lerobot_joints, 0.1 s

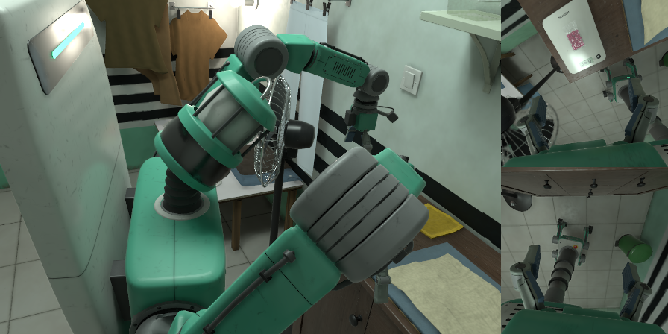R joints 152 11 48 108 -32 -63 58, 393 -81 653, 0 0 -100, 0 -100 0, 116. L joints 151 -2 -15 83 10 -70 -16, 541 371 686, 0 0 -100, 0 -100 0, 116. Torso joints 237. Base. Camera 50 -650 1232, 15 86 -49, 99 -15 5
{"right_j1.pos": 151.9, "right_j2.pos": 11.3, "right_j3.pos": 48.4, "right_j4.pos": 108.5, "right_j5.pos": -31.6, "right_j6.pos": -63.4, "right_j7.pos": 58.0, "right_grip.pos": 100, "left_j1.pos": 151.2, "left_j2.pos": -1.8, "left_j3.pos": -15.3, "left_j4.pos": 83.0, "left_j5.pos": 9.6, "left_j6.pos": -69.6, "left_j7.pos": -16.0, "left_grip.pos": 100, "t1.pos": 237.4, "forward.pos": 0.0, "left.pos": 0.0, "turn_left.pos": 0.0}

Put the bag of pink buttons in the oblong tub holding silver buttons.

{"right_j1.pos": 151.9, "right_j2.pos": 11.3, "right_j3.pos": 48.4, "right_j4.pos": 108.4, "right_j5.pos": -31.6, "right_j6.pos": -63.4, "right_j7.pos": 57.9, "right_grip.pos": 100, "left_j1.pos": 149.8, "left_j2.pos": -1.7, "left_j3.pos": -15.4, "left_j4.pos": 82.8, "left_j5.pos": 9.9, "left_j6.pos": -68.6, "left_j7.pos": -15.3, "left_grip.pos": 100, "t1.pos": 237.3, "forward.pos": 0.0, "left.pos": 0.0, "turn_left.pos": 0.0}
